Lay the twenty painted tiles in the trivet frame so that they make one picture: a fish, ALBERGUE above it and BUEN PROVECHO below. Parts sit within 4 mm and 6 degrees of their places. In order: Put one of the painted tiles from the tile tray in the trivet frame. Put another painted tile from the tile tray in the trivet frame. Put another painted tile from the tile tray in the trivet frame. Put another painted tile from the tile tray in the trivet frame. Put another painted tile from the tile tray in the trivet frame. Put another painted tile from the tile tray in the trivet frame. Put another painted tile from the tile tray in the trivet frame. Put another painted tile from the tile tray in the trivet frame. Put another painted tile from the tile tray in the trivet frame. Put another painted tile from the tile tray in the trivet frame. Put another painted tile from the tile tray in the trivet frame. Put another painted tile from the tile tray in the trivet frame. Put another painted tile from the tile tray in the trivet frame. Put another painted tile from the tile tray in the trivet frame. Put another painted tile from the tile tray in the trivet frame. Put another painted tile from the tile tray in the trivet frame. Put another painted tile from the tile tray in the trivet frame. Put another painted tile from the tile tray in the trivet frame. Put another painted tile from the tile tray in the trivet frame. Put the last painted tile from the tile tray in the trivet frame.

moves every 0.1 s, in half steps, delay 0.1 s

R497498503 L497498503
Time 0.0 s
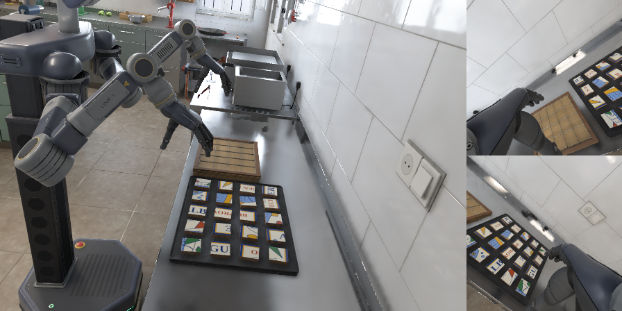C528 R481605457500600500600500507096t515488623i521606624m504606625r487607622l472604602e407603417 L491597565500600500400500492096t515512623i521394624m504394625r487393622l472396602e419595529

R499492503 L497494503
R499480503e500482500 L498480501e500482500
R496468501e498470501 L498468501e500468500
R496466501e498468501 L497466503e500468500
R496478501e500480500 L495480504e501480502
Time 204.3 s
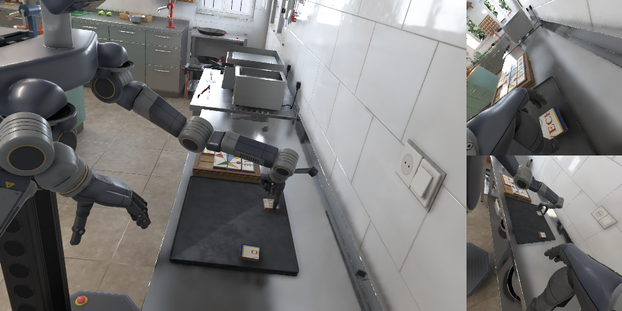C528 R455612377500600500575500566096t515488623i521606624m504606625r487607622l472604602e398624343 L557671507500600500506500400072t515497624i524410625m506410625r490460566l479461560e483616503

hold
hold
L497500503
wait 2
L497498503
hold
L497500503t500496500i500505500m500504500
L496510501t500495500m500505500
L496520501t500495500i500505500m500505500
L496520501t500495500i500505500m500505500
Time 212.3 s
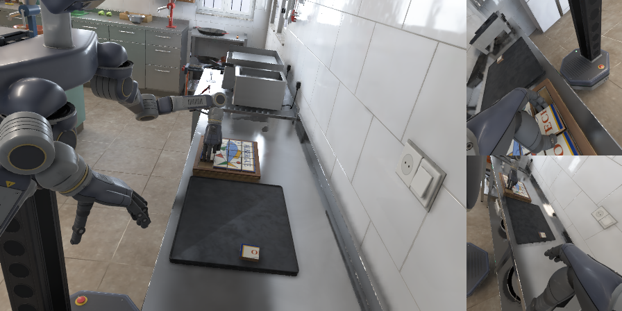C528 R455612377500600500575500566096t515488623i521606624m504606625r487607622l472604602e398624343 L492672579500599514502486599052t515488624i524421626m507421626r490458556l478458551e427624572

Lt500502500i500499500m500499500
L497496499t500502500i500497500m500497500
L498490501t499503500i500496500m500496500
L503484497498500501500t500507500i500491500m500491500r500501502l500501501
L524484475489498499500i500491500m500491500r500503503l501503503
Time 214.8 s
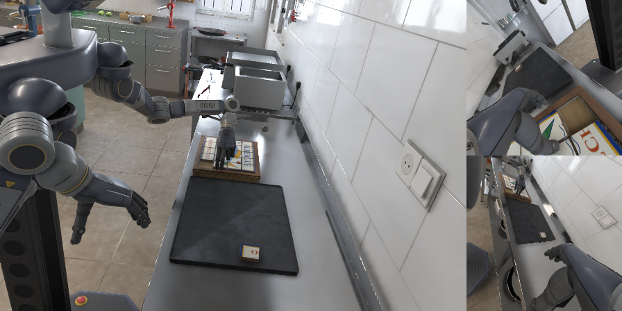C528 R455612377500600500575500566096t515488623i521606624m504606625r487607622l472604602e398624343 L506670562500600494501506600072t515497624i524410626m507410626r490460566l479461559e439624568

L498490501
L498486501
L497486499
hold
L498496501
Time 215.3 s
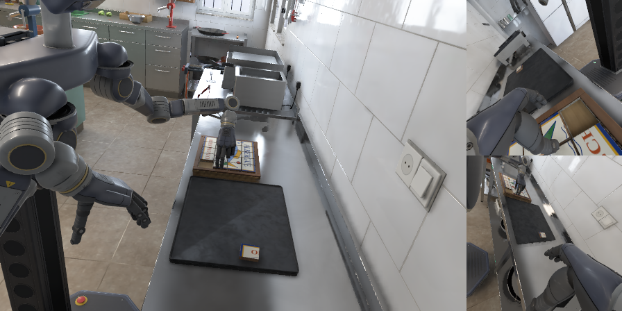C528 R455612377500600500575500566096t515488623i521606624m504606625r487607622l472604602e398624343 L506668562500600493501507600072t515497624i524410626m507410626r490460566l479461559e439624568

hold
hold
hold
L501490485
L507480468
L512480446502502499500
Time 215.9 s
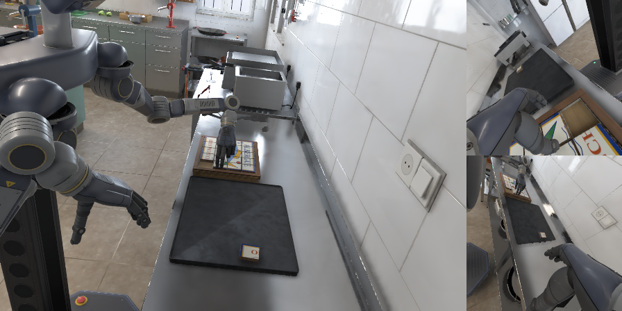C528 R455612377500600500575500566096t515488623i521606624m504606625r487607622l472604602e398624343 L507667560500600493501507600072t515497624i524410626m507410626r490460566l479461559e439624568

L516484425
L520488407503502501500e513514483
L521490396e521512481
L522494392500502500500e526514477
L523498391500502500500e529514474
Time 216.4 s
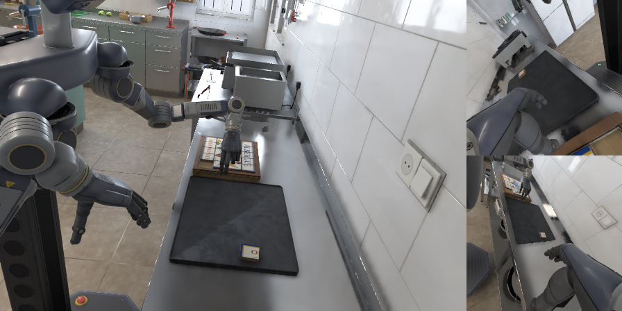C528 R455612377500600500575500566096t515488623i521606624m504606625r487607622l472604602e398624343 L513663534499600495503505600072t515497624i524410626m507410626r490460566l479461559e444628563

L524500393502502499500e535510472
L524500393e538506469
L522500394499502498500e539504466
L522498394499504498500e543500465
L522498394502502499500e549496463
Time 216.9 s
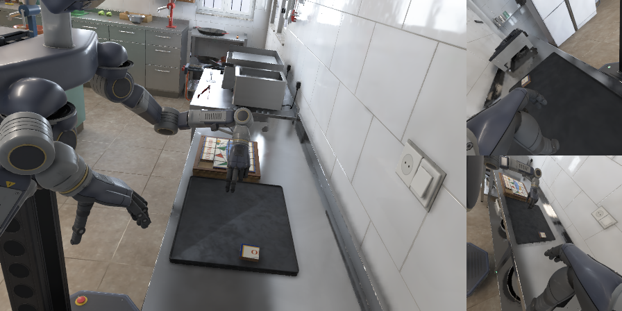C528 R455612377500600500575500566096t515488623i521606624m504606625r487607622l472604602e398624343 L520663504500600497505503600072t515497624i524410626m507410626r490460566l479461559e454629554

L524500393502502499500e552494458
L524500393e552490454
L524498393500502500500e551486450
L522498394502502499500e552484445
L522500394501502497500e550482440
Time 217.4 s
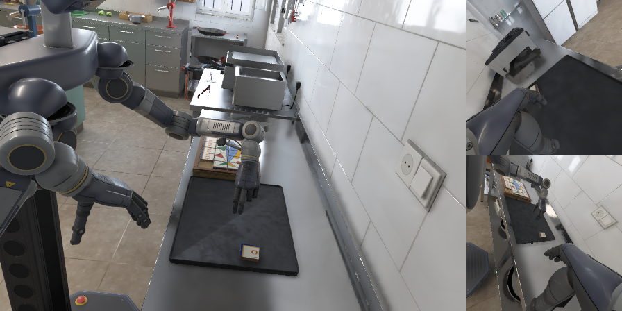C528 R455612377500600500575500566096t515488623i521606624m504606625r487607622l472604602e398624343 L526663477499600499507502600072t515497624i524410626m507410626r490460566l479461559e469626541

L522504394501502497500e547480432
L523510396e543480425
L520516407499502498500e535482428
L518522420
L512524441
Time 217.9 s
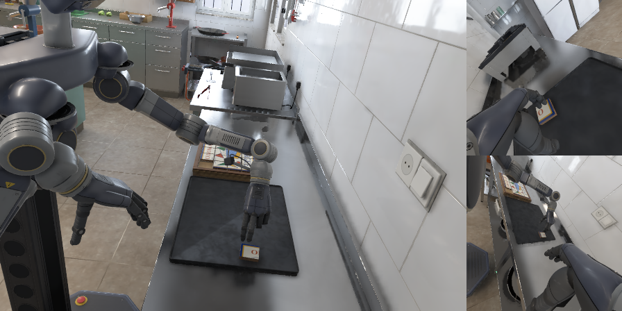C528 R455612377500600500575500566096t515488623i521606624m504606625r487607622l472604602e398624343 L533667448500600500509500600072t515497624i524410626m507410626r490460566l479461559e479621521

L507522462500500500500
L504514480
L501508491
hold
hold
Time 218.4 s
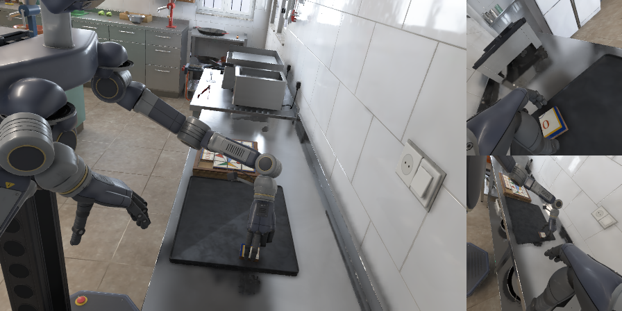C528 R455612377500600500575500566096t515488623i521606624m504606625r487607622l472604602e398624343 L534671441499600500509500600072t515497624i524410626m507410626r490460566l479461559e481620515

hold
hold
hold
L497498505
hold
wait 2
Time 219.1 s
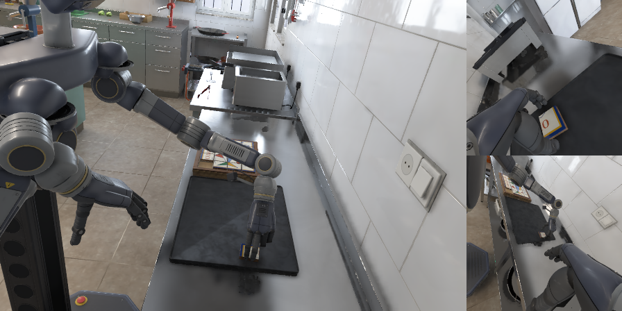C528 R455612377500600500575500566096t515488623i521606624m504606625r487607622l472604602e398624343 L534671442499600500509500600072t515497624i524410626m507410626r490460566l479461559e480621516

L497510503499502498500t500495500i499503500m500505500
L497520505
L499520504t500495500m500505500
L499512503t500496500i500503500m500505500
L496506501t500496500m500505500
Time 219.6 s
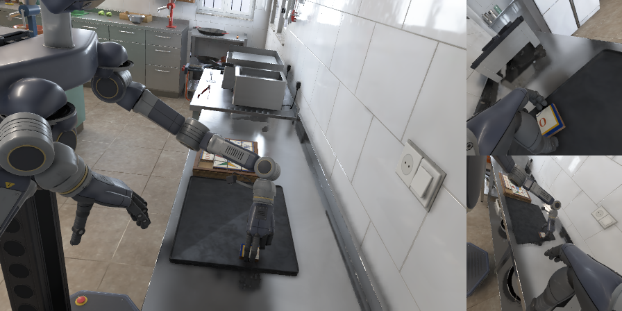C528 R455612377500600500575500566096t515488623i521606624m504606625r487607622l472604602e398624343 L534675442500600500510500600063t515492624i523412626m507415626r490460566l479461559e480622515

Lt500496500i500503500m500505500
Lt500496500i500503500m500505500
Lt500496500i500503500m500506500
Lt500501500i500504500m500500499
hold
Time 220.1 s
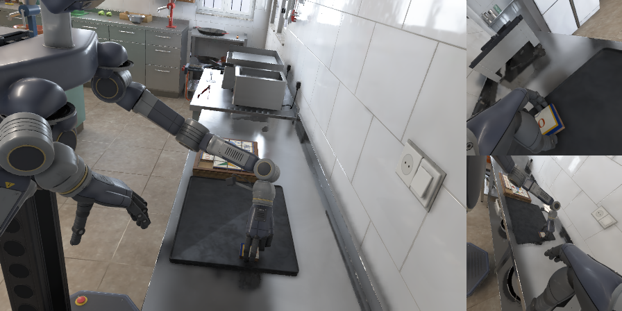C528 R455612377500600500575500566096t515488623i521606624m504606625r487607622l472604602e398624343 L534675442500600500510500600055t516489625i523417626m507420626r490460566l479461559e480622515

Li500504500
Li500505500
hold
Lt500496500i500501499m500501500
Lt500490499i500503499m500504500r500500498l500500499
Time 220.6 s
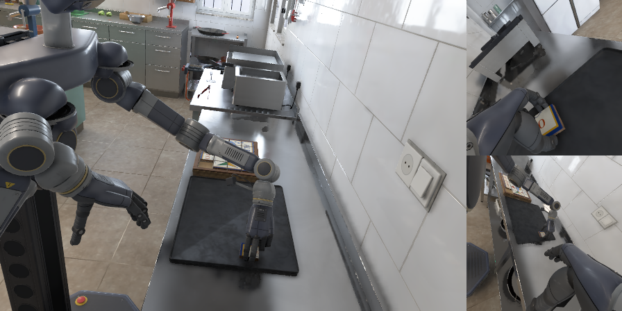C528 R455612377500600500575500566096t515488623i521606624m504606625r487607622l472604602e398624343 L534675442500600500510500600055t515490624i524421626m507419625r490460566l479461559e480622515

Lt501484498i500505499m500506499r500500497l500500497
Li499507499m500506499l501500497
Lt501485499i499509499m499508499r500500497
L498496501i499510499r500500497l501499498
Ll500500498
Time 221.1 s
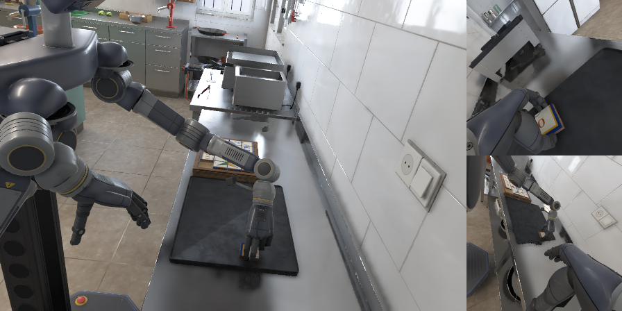C528 R455612377500600500575500566096t515488623i521606624m504606625r487607622l472604602e398624343 L534675442500600500510500600051t515487624i524421625m506421625r490460562l479461556e480622515

L499498503i499509499r500500497l500500498
L499500503t501484498l500500498
Lr500499497l500499498
hold
hold
L497488503i500508499r499499498l500499498
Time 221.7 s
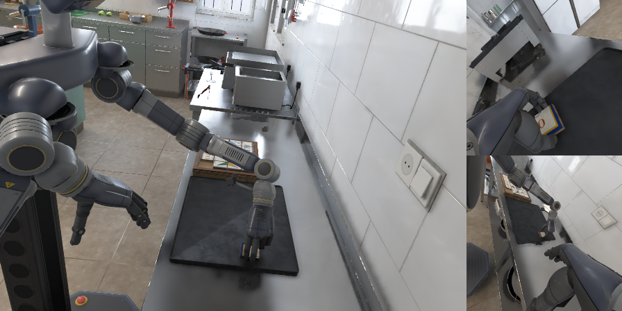C528 R455612377500600500575500566096t515488623i521606624m504606625r487607622l472604602e398624343 L534675442500600500510500600051t515488625i523422625m506422625r490459558l479460553e480622515

L497476505500498500500
L494462515500494500500
L487456530500490500500m500506498r500498499
L481458550499482498500e482510567
L474464569498474501500
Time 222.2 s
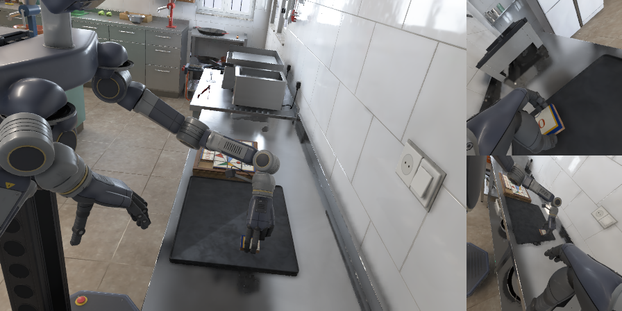C528 R455612377500600500575500566096t515488623i521606624m504606625r487607622l472604602e398624343 L533667446500600500504500600051t515488625i524422625m506421625r490458556l478459551e478623524

L468474588498468501500
L463482598498464501500
L463490600498462501500
L463496600498462501500e415538563
L463500600497462499500e410536553
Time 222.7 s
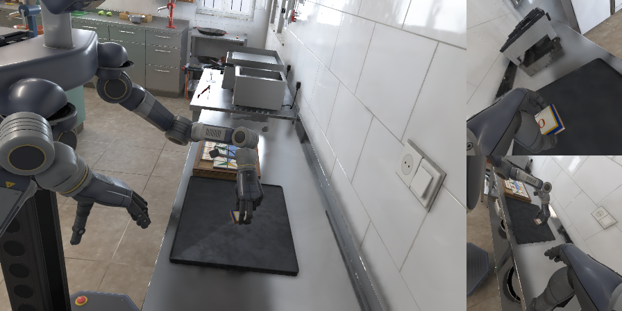C528 R455612377500600500575500566096t515488623i521606624m504606625r487607622l472604602e398624343 L524662471501600498471502596051t515488625i524422625m506421625r490457556l478459551e459634545

L463500600497462499500e407536539
L463500600498462501500e407536526
L463498600500462500500e410532515
L464498602500462500500e411530504
L464500602500462500500e415528492
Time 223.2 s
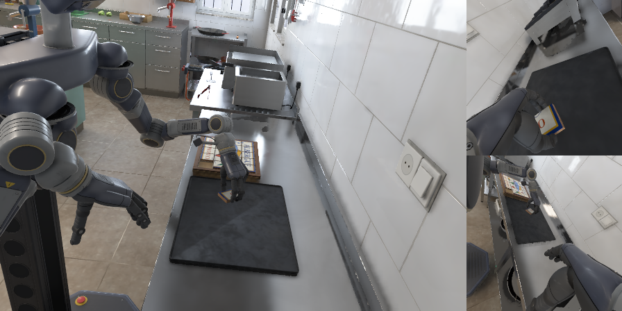C528 R455612377500600500575500566096t515488623i521606624m504606625r487607622l472604602e398624343 L514662501504600497436505577051t515488625i524422625m506421625r490457556l478459551e432643551

L463502600500462500500e421526484
L463500600500462500500e427524477
L463500600500462500500e436520472
L463500600499462498500e444518470
L463500600499462498500
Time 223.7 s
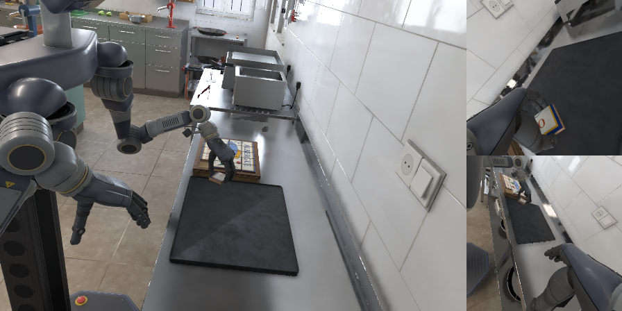C528 R455612377500600500575500566096t515488623i521606624m504606625r487607622l472604602e398624343 L505662526506600497414507551051t515488625i524422625m506421625r490457556l478459551e413650544

L463500600500462500500e470518459
L464502602500462500500e490522444
L465508598499462498500e505524437
L468514588499466498500e509520444
L472520576502470499500e514512458
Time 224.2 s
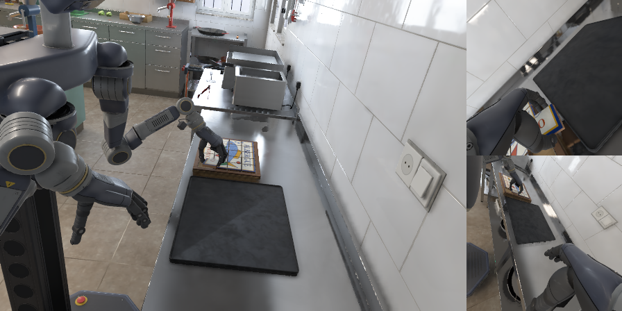C528 R455612377500600500575500566096t515488623i521606624m504606625r487607622l472604602e398624343 L496663553509600498402509518051t515488625i524422625m506421625r490457556l478459551e410656530

L479520557503478501500e513508468
L485518538500486500500e510506478
L490514522500492500500e508504485
L495508510e505504490
hold
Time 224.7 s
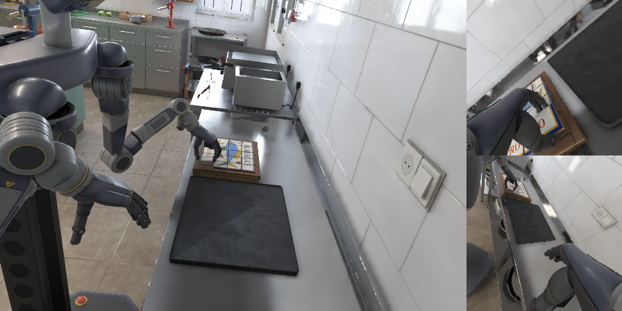C528 R455612377500600500575500566096t515488623i521606624m504606625r487607622l472604602e398624343 L492668565509600500400509502051t515488625i524422625m506421625r490457556l478459551e412657524

hold
L498498501
hold
hold
L500504500500498500500
L500508500
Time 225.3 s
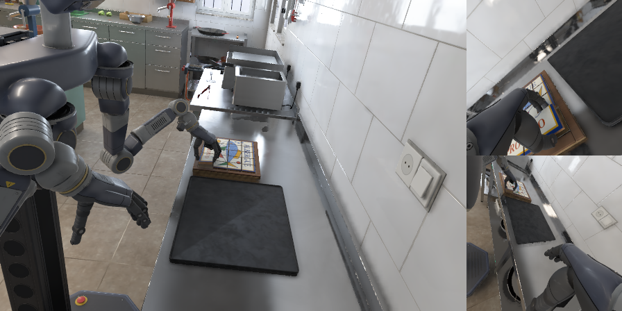C528 R455612377500600500575500566096t515488623i521606624m504606625r487607622l472604602e398624343 L492669565509600500400509502051t515488625i524422625m506421625r490457556l478459551e412657524

L499510498
L498512501
L498510501
L498506501
L498504501
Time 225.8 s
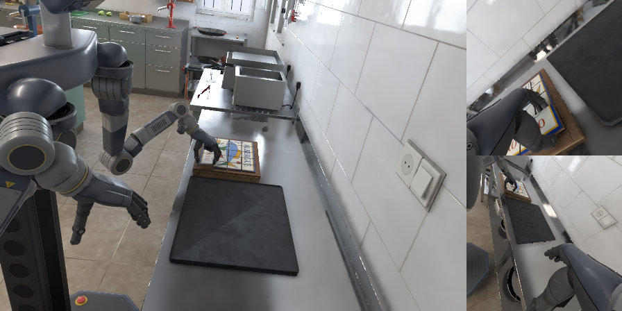C528 R455612377500600500575500566096t515488623i521606624m504606625r487607622l472604602e398624343 L492671565509600500400509501051t515487624i524421625m506421625r490457556l478459551e412658522

L498504501499500498500
hold
hold
Lt500492500i499504500m500504500
L498502501t500501500i500501500m500501500
Lt500502500i500499500m500499500
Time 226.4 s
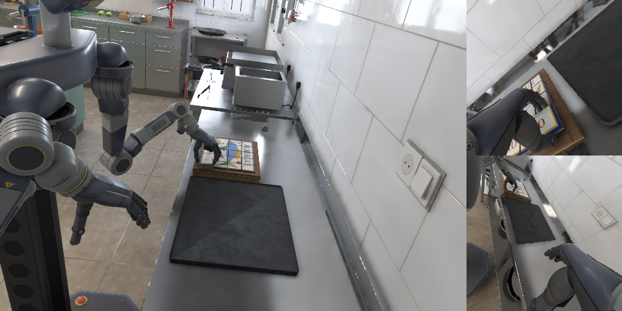C528 R455612377500600500575500566096t515488623i521606624m504606625r487607622l472604602e398624343 L492671565509600500400509501052t515488625i523421626m506421625r490457556l478459551e412658522

L498500501t500503500i500497500m500497500
L498494501t500504500i500496500m500496500
L497484499t500508500i500491500m500492500r500501502l500501501
L498462486500500500500t500508500i500492500m500492500r500503503l500502505
L498444469499500503500t500505500r500502506
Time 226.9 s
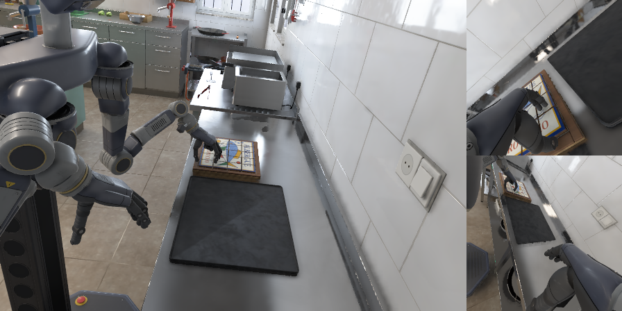C528 R455612377500600500575500566096t515488623i521606624m504606625r487607622l472604602e398624343 L492666563509600500400509501070t515496625i524411626m506411625r490459558l478460554e413657523

L502438447500500506500r500501504
L502438428501500508500
L501442420501500508500r500500502l501500502
L502448422498500507500
L500454437497500505500r500500502e517488541
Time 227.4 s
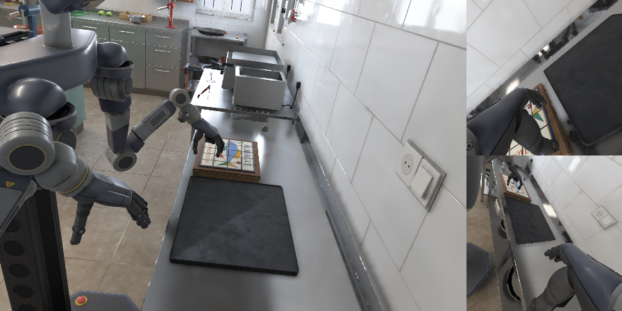C528 R455612377500600500575500566096t515488623i521606624m504606625r487607622l472604602e398624343 L493650543502600500400502501072t515497624i524410626m506410625r490460563l479461557e416656529

L499456458499500504500r500500502l500500502e521482550
L500450479r500500502
L499448492r500500502l500500502
L497466497r500500502
L497488499
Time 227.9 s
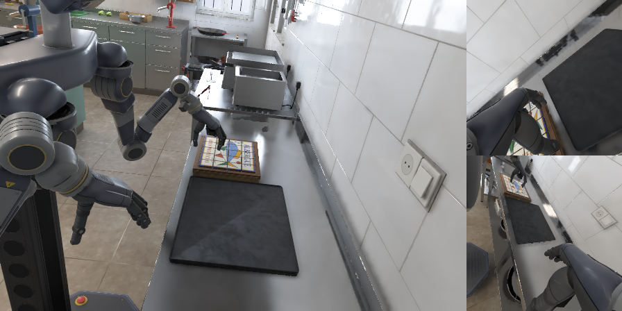C528 R455612377500600500575500566096t515488623i521606624m504606625r487607622l472604602e398624343 L493639539500600500400500501072t515497624i524410626m506410625r490460566l478461560e422651542

hold
hold
hold
hold
hold
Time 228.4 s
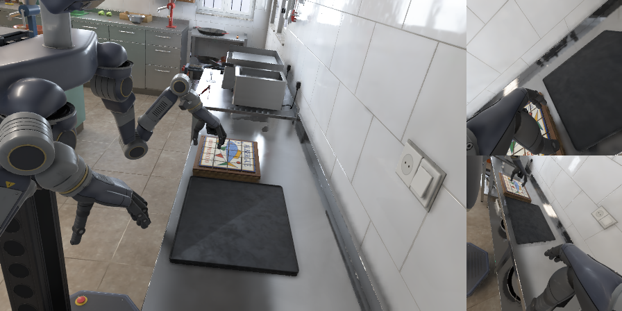C528 R455612377500600500575500566096t515488623i521606624m504606625r487607622l472604602e398624343 L493639539501600500400501501072t515497624i524410626m506410625r490460566l478461560e422651542

hold
hold
hold
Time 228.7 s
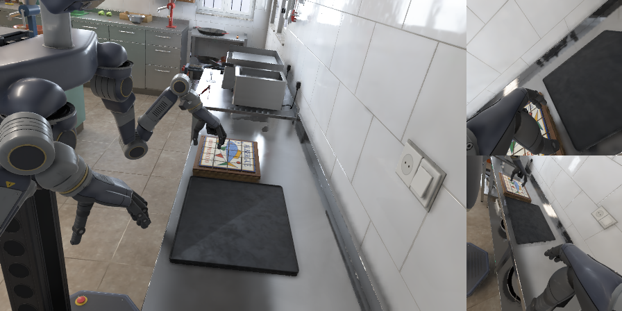C528 R455612377500600500575500566096t515488623i521606624m504606625r487607622l472604602e398624343 L493640539501600500400501501072t515497624i524410626m506410625r490460566l478461560e422651542

hold
L498500501
hold
hold
hold
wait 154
done
